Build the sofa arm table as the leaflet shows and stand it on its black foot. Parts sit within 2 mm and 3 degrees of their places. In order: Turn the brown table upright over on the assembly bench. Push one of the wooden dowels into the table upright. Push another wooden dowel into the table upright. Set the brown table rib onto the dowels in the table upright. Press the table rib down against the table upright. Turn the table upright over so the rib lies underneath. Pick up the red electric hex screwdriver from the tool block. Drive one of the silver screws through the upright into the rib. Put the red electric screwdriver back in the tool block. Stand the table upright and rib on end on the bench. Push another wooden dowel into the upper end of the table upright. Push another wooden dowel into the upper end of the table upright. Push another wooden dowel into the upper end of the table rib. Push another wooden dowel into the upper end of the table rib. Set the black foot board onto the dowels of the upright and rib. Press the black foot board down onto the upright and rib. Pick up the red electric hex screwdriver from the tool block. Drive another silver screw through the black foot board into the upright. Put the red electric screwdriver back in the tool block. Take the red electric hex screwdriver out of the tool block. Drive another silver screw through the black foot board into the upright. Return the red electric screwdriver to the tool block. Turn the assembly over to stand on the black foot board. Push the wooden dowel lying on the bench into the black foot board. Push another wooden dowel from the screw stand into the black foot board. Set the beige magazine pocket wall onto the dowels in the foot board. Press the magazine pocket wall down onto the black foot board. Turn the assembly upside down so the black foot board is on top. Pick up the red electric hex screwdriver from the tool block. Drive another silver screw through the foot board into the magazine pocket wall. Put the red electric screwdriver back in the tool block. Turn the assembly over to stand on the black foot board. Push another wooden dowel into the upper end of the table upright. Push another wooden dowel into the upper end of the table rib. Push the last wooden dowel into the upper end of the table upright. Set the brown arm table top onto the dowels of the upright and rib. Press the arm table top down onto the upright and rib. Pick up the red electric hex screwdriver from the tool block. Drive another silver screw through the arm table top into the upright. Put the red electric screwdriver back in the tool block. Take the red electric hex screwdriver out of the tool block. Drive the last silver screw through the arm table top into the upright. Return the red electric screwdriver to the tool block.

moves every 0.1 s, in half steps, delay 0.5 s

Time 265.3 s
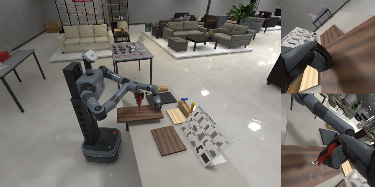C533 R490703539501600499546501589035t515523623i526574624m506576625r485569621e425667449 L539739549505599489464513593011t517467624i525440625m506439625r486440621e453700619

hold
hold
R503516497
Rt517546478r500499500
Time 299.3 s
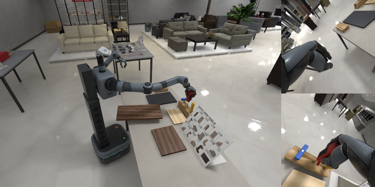C533 R622707561500600498599501517035t521523623i526574624m506575625r486568621e513665529 L435693718500600500401500486011t517467624i525440625m506439625r486440621e351702683

R500508500
R500508500
R498506500
R498504500
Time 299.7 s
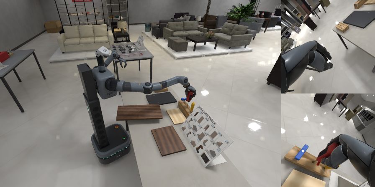C533 R622707561500600498599501517035t521523623i526574624m506575625r486568621e513665528 L435693718500600500401500486011t517467624i525440625m506439625r486440621e351702683

hold
hold
hold
R498508500
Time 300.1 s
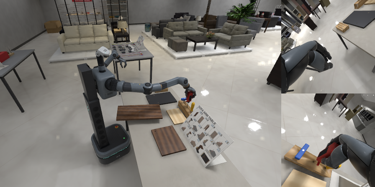C533 R622710561500600498599501517035t521523623i526574624m506575625r486568621e513666529 L435693718500600500401500486011t517467624i525440625m506439625r486440621e352702683

R498520500
R500526500
R500524498
R498524498
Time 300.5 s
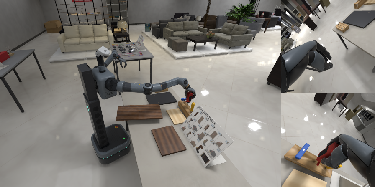C533 R622711561500600498599501517035t521523623i526574624m506575625r486568621e513666528 L435693718500600500401500486011t517467624i525440625m506439625r486440621e352702683

R498522498
R500514500
R500510500
R498506502
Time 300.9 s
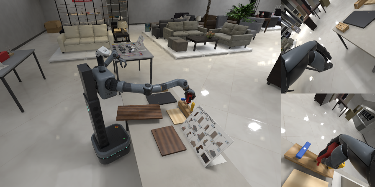C533 R622715561500600498599501517035t521523623i526574624m506575625r486568621e512668529 L435693718500600500401500486011t517467624i525440625m506439625r486440621e351702683

R498506500
hold
hold
hold
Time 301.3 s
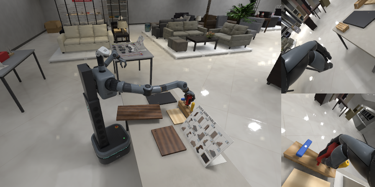C533 R622720561500600498599501517035t521523623i526574624m506575625r486568621e512670529 L435693718500600500401500486011t517467624i525440625m506439625r486440621e352702683

Rt503535487i498477493m500485495
R500500498t501513498i499492499m500495499
R500498498t500499500i500501500m500501500r500501500
Rt500499500r500502500
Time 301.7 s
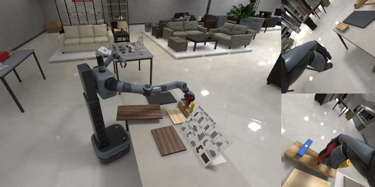C533 R622721561500600498599500517035t521523623i526574624m506575625r486568621e512671529 L435693718500600500401500486011t517467624i525440625m506439625r486440621e351702683

Rt500499499i500502500m500502500r500503500
Rt500499500i500502500m500502500r500503500
Rt500495500i501506500m500506500r499507500
Rt498490500i501509500m500508500r499511500
Rt497493500i501507500m500505500
Rt497497500i500502500m500500499
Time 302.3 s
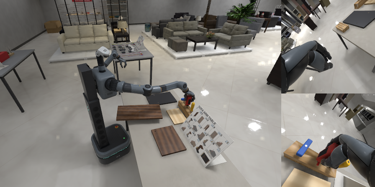C533 R622721561500600498599501517040t521520624i526576624m506577625r485569621e512671529 L435693718500600500401500486011t517467624i525440625m506439625r486440621e351702683

Ri500498500
Rt499497500i500501500m500501500r500504500
Rt499494500i500504500m500505500r499506500
hold
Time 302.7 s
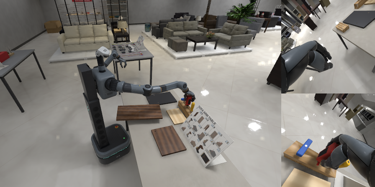C533 R622721561500600498599501517053t520513624i527583625m506583625r485578621e512671529 L435693718500600500401500486011t517467624i525440625m506439625r486440621e352702683

hold
Rt500499500
hold
R500500500t500498500i500502500m500502500r500502500
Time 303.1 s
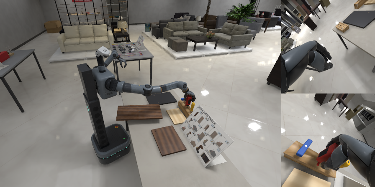C533 R622721561500600498599501517058t517509624i527585625m506584625r484584621e512671529 L435693718500600500401500486011t517467624i525440625m506439625r486440621e352702683

Rt500496500i500504500m500504500r500504500
hold
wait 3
R500496500
R500476500
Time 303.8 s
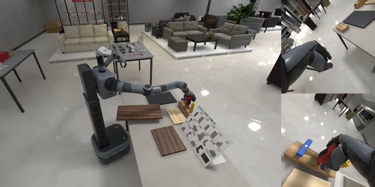C533 R622721561500600498599501517068t517505624i527589625m506589624r484589621e512671529 L435693718500600500401500486011t517467624i525440625m506439625r486440621e351702683

R500454502
R500442502e502470496
R498440500
R500442500
R500444502
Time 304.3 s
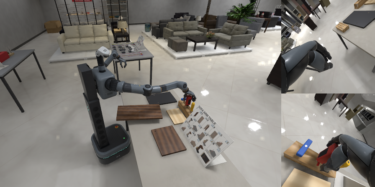C533 R622720561500600498599501517072t517502624i528591625m506591624r483591621e512671529 L435693718500600500401500486011t517467624i525440625m506439625r486440621e351702683

R500444502
R500448500
R498468500
hold
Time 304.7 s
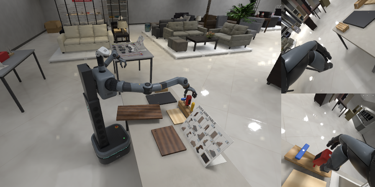C533 R622708561500600498599500517072t517502624i528591625m506591624r483591621e513665528 L435693718500600500401500486011t517467624i525440625m506439625r486440621e352703683

R500500498
hold
R500500500
hold
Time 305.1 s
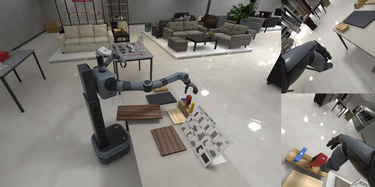C533 R622696562500600498599500517072t517502624i528591625m506591624r483591621e513660530 L435693718500600500401500486011t517467624i525440625m506439625r486440621e352703683

R500496500 L500498500
R500490500e500486502 L500490500e500490500
R500480500e500476502 L500478500e500478500
R500468500e500466502 L498468500e500466500
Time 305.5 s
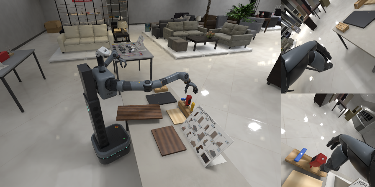C533 R622696561500600498599501517072t517502624i528591625m506591624r483591621e513660530 L435693718500600500401500486011t517467624i525440625m506439625r486440621e352703683

R500460498e500460502 L498460498e500460502
R500450500e500456504 L500452498e503456506
R500454500e500460502 L500454500e504460503
R500460500e500462500 L500460502e502462500
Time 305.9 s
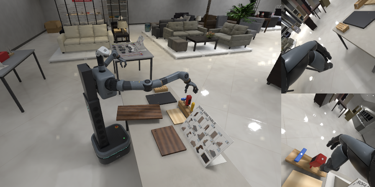C533 R622694562500600498599501517072t517502624i528591625m506591624r483591621e513659530 L435691718500600500401500486011t517467624i525440625m506439625r486440621e352702684

R500460500e500460500 L500460500e500460500
R500460500e500462500 L500462498e500460500
R498460500e500462500 L498460500e500460500
R498464500e500462500 L498462500e500460500
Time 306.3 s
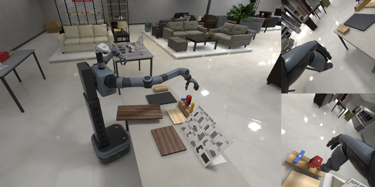C533 R622684562500600498599500517072t517502624i528591625m506591624r483591621e513650531 L435682718500600500401500486011t517467624i525440625m506439625r486440621e352693684

R500464500e500462500 L500464500e500462500
R500464498e500462500 L500464500e500462500
R500460498e500462502 L500462500e502462500
R500458500e500460502 L500458500e502460500
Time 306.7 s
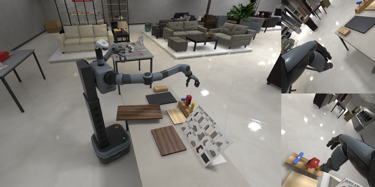C533 R622675562500600498599501517072t517502624i528591625m506591624r483591621e513639531 L435672718500600500401500486011t517467624i525440625m506439625r486440621e352683684

R500458500e500458502 L500458500e500458500
R500460500e500458500 L500460500e500458500
R498460500e500458500 L500460498e500458500
R500458500e500458500 L500458498e500458500
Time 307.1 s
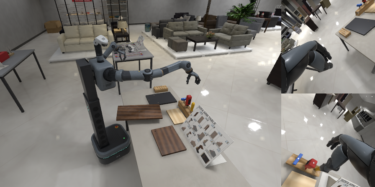C533 R622668562500600498599501517072t517502624i528591625m506591624r483591621e513633531 L435665718500600500401500486011t517467624i525440625m506439625r486440621e352676684

R500458500e500458502 L498458500e500458500
R500462500e500460500 L498462500e500460500
R498462500e500462500 L500464500e500462500
R500466500e500466498 L500468500e500464498
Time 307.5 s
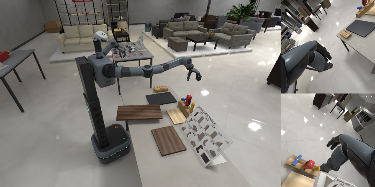C533 R622658562500600498599501517072t517502624i528591625m506591624r483591621e513624531 L435655718500600500401500486011t517467624i525440625m506439625r486440621e352667684

R500476498e500470498 L500476500e497470494
R500490500e500484498 L500488500e498484496
hold
R500500500
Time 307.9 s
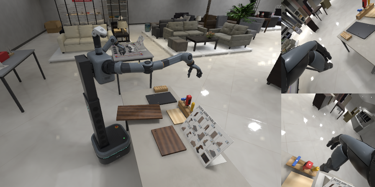C533 R622648562500600498599501517072t517502624i528591625m506591624r483591621e513613531 L435646718500600500401500486011t517467624i525440625m506439625r486440621e352656684

hold
hold
hold
B498500504
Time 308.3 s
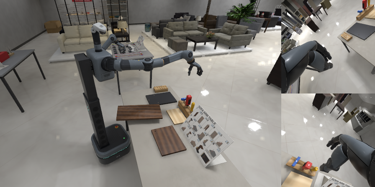C533 R622646562500600498599501517072t517502624i528591625m506591624r483591621e513609531 L435643718500600500401500486011t517467624i525440625m506439625r486440621e351652683

B491500514
B482500530
R492494503 L490498499 B474499545
B467498557
R490490502 L488498499 B462498564
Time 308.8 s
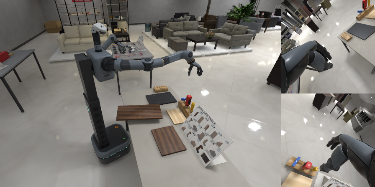C533 R622646562500600498599501517072t517502624i528591625m506591624r483591621e513609530 L435643718500600500401500486011t517467624i525440625m506439625r486440621e351652683

B458497569
R500500498 B456497572
B456497572
B458497567
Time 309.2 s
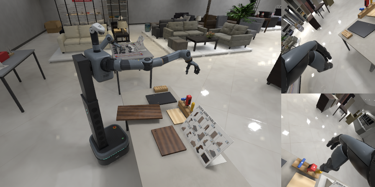C533 R615646580500600498596501527072t517502624i528591625m506591624r483591621e508609540 L413643717500600500403500476011t517467624i525440625m506439625r486440621e329652671

B462497562
B467498553
R506502500 B474499540
R509504499 B482499527
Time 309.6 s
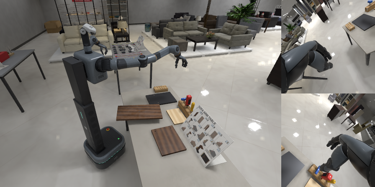C533 R592646616500600498588501547072t517502624i528591625m506591624r483591621e497609554 L366643706500600500410500456011t517467624i525440625m506439625r486440621e294652643

R509506499 L510500502 B490499515
R507506499 L509500504 B494499503
B488500494
B476500487
